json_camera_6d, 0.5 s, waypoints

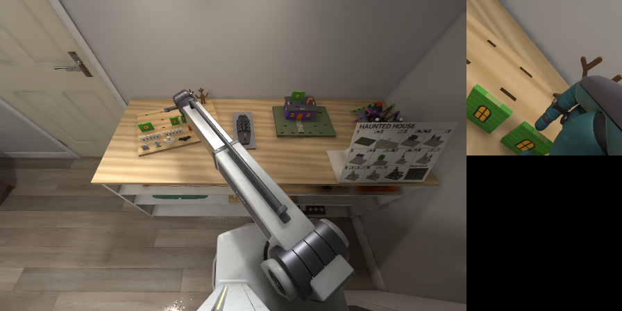R -273 -228 1009, 0 54 84, -30 -80 51, 7, tips 22 27 122, 21 69 123, 5 29 74, -8 26 70, -17 29 63. Base. Head 0 57. Camera 799, 0 -54 -84
{"arm": {"position": [-0.273, -0.228, 1.009], "rotation": [-0.953, 0.253, -0.166, -0.303, -0.805, 0.511], "gripper": 0.007, "thumb": [0.022, 0.027, 0.122], "index": [0.021, 0.069, 0.123], "middle": [0.005, 0.029, 0.074], "ring": [-0.008, 0.026, 0.070], "little": [-0.017, 0.029, 0.063]}, "base": [0.000, 0.000, 0.000], "head": [0.000, 1.000]}

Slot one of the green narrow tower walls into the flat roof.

{"arm": {"position": [-0.273, -0.228, 1.009], "rotation": [-0.956, 0.245, -0.159, -0.292, -0.808, 0.511], "gripper": 0.000, "thumb": [0.021, 0.039, 0.122], "index": [0.021, 0.062, 0.122], "middle": [0.006, 0.029, 0.074], "ring": [-0.008, 0.026, 0.068], "little": [-0.017, 0.030, 0.065]}, "base": [0.000, 0.000, 0.000], "head": [0.000, 0.999]}
